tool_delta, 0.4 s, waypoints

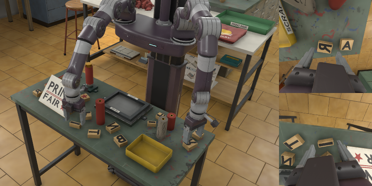R -265 894 1059, 0 100 1, -95 0 32, 74. L 290 876 952, 0 100 -1, 81 0 58, 74. Base. Camera 937, 3 56 83, 100 -5 0

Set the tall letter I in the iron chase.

R500499514500500499500 B500500500
